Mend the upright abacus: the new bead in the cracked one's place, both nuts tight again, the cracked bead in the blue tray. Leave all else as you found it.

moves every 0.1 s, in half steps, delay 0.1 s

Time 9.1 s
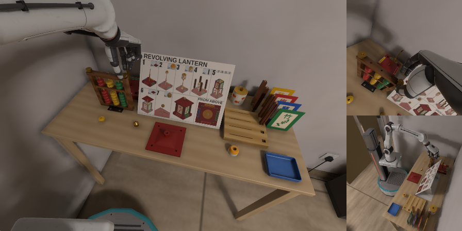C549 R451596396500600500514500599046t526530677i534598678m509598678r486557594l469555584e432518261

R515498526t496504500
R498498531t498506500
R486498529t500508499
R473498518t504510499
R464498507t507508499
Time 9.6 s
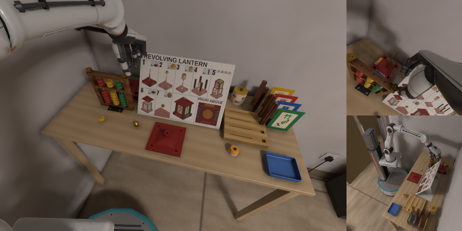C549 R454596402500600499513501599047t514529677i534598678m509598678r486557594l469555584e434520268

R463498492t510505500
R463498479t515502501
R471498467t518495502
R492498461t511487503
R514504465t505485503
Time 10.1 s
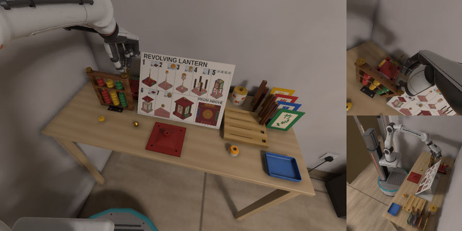C549 R446596400500600500513500599031t527545675i534598678m509598678r486557594l469555584e432519263

R527502475t498489502
R531498489t496494501
R530496504t493498500
R525498519t494501500
R516498528t494505499
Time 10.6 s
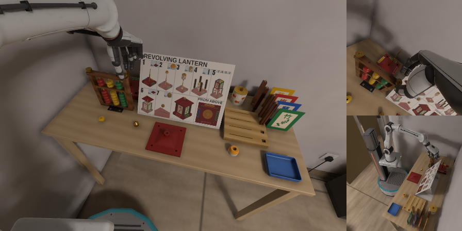C549 R453596397500600500514500599049t525528678i534598678m509598678r486557594l469555584e433519263

R500498532t497507499
R484498529t499510499
R471500518t503510499
R464498507t507509499
R463500492t510504500
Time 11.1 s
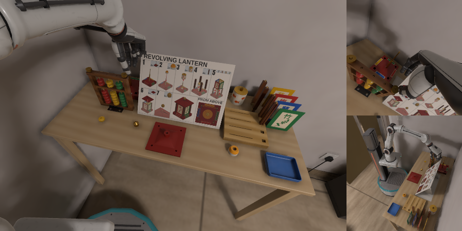C549 R452596403501600499513500599040t512536676i534598678m509598678r486557594l469555584e434521269

R463498479t514500501
R475498467t513492503
R495500463t507488503
R513504466t502486503
R523502474t497487502
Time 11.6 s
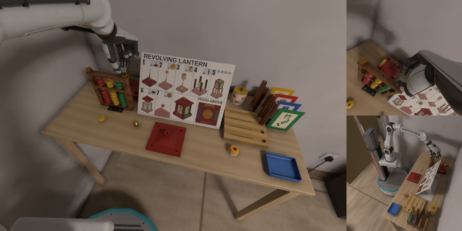C549 R447596398500600500514500599036t530541676i534598678m509598678r486557594l469555584e432518262

R518500485t494492501
Rt493496500
R501498498t495502500
Rt497505499
R503498499t499506499
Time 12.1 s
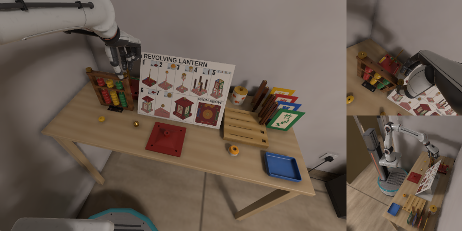C549 R450596395500600500514500599046t522531677i534598678m509598678r486557594l469555584e432518261

R514498502t499505499
R527498509
R525498519t498506499
R516500528t499508499
R500498532t501508499
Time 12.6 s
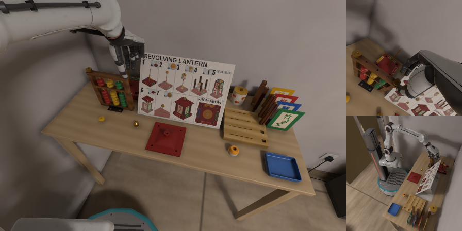C549 R454596398500600500514500599045t519531677i534598678m509598678r486557594l469555584e434519265

R486498529t503508499
R473498518t505507499
R465498505t506504500
R463498490t507499501
R470498477t506494502
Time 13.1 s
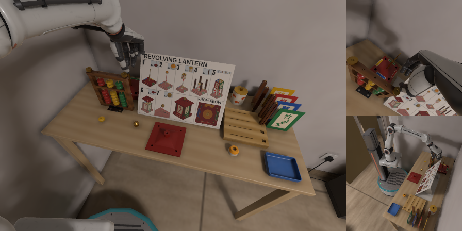C549 R450596404500600500513500599032t520545675i534598678m509598678r486557594l469555584e433520268

R483500467t504492502
R499502464t502488502
R515504467t498486502
R527502475t495488502
R533500490t493491501
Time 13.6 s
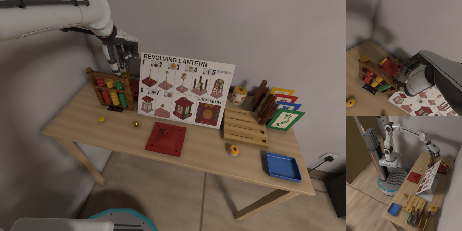C549 R447596397500600500514500599037t529539676i534598678m509598678r486557594l469555584e432518262

R534500505t492497500
R528498518t495501500
R515498526t497504499
R499498529t499505499
R487498527t501507499
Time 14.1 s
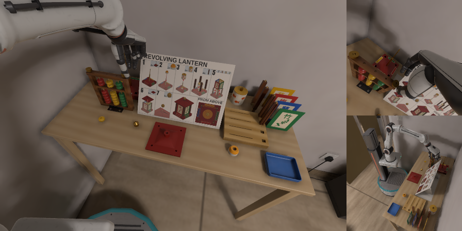C549 R455596400500600500514500599048t518528677i534598678m509598678r486557594l469555584e434520267

R473498518t504508499
R464498507t507508500
R463498492t510504501
R463498477t514501501
R476498465t514492502
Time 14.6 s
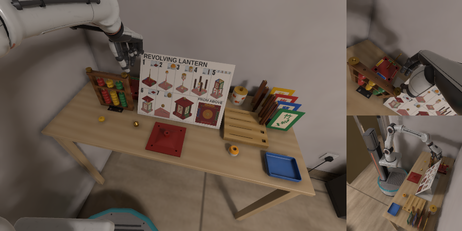C549 R449596403500600500513500599030t517546675i534598678m509598678r486557594l469555584e432520267

R496500461t508488503
R513504466t503485503
R525502475t497488502
R533500490t494493501
R533500502t493498500
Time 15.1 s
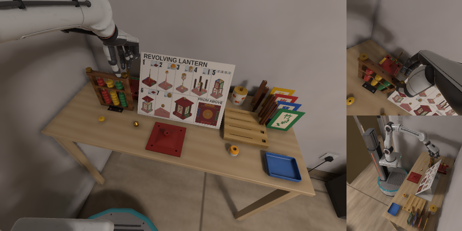C549 R450596396500600500514500599045t528531677i534598678m509598678r486557594l469555584e432518261

R526500517t494502500
R515498526t495505499
R500498532t498507499
R486498529t501509499
R473498518t503508499
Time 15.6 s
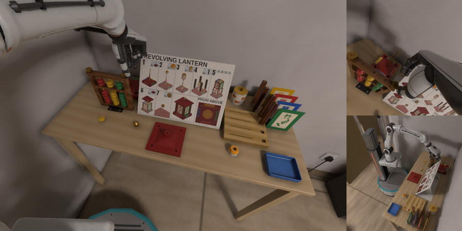C549 R454596402500600500514500599045t517532677i534598678m509598678r486557594l469555584e434520268

R467498506t504505499
R463498490t509503500
R466500476t510497501
R482500467500502500500t506492502
R498500461t502489502
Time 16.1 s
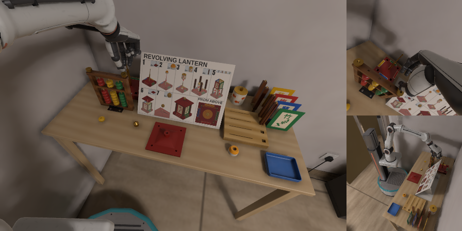C549 R447596401500600500514500599033t525544675i534598678m509598678r486557594l469555584e432519265

R515498467t499492502
R523500474t497494501
R516504471t496497501
R504504468t496499500
R499502477t498502499
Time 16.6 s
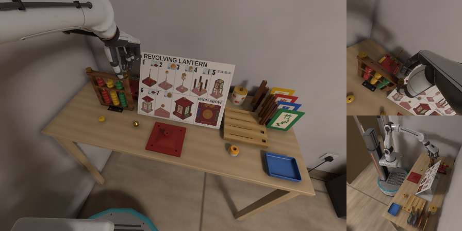C549 R450596393500600500514500599044t523532677i534598678m509598678r486557594l469555584e431517258

Rt499503499
hold
hold
R498496499t500502500i500495500m500497500
Rt500508500i500490500m500492500
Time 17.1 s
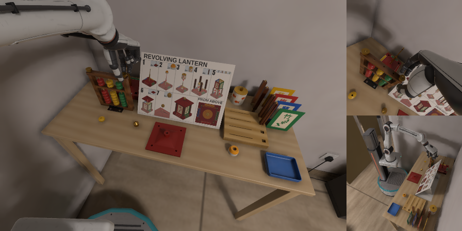C549 R450597391500600500514500599041t522535677i534598678m509598678r486557594l469555584e431517257

Rt500512500i499486499m500488500
Rt500511500i499493499m500488500
Rt500510500i500494500m500495500
R501498498t500503500i500499500m500501500
R501494498t500502498i500497499m500497498
